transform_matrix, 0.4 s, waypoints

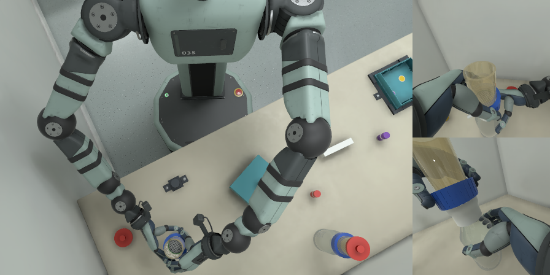R 603 -97 861, 15 93 -34, 99 -17 -1, 63, tips 13 1 104, 18 77 106, 4 78 105, -10 77 102. L 604 -99 958, -31 -58 -76, -88 48 -1, 70, tips 12 3 105, 18 -80 105, 3 -80 105, -11 -77 102. Base. Camera 512 -15 1906, -21 1 -98, 4 100 1
right matrix: 0.067 0.986 0.154 0.603 0.338 -0.167 0.926 -0.097 0.939 -0.010 -0.345 0.861; gripper: 0.063; thumb: 0.013 0.001 0.104; index: 0.018 0.077 0.106; middle: 0.004 0.078 0.105; ring: -0.010 0.077 0.102
left matrix: -0.373 -0.876 -0.306 0.604 -0.660 0.482 -0.576 -0.099 0.652 -0.013 -0.758 0.958; gripper: 0.070; thumb: 0.012 0.003 0.105; index: 0.018 -0.080 0.105; middle: 0.003 -0.080 0.105; ring: -0.011 -0.077 0.102
base: 0.000 0.000 0.000

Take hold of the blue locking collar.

right matrix: 0.253 0.692 0.676 0.602 0.237 -0.721 0.651 -0.097 0.938 -0.004 -0.346 0.862; gripper: 0.049; thumb: 0.013 0.023 0.103; index: 0.017 0.065 0.106; middle: 0.004 0.073 0.105; ring: -0.010 0.073 0.102
left matrix: 0.102 -0.991 0.092 0.602 -0.750 -0.137 -0.647 -0.097 0.653 -0.003 -0.757 0.958; gripper: 0.077; thumb: 0.013 0.005 0.104; index: 0.018 -0.083 0.105; middle: 0.003 -0.084 0.105; ring: -0.010 -0.084 0.102
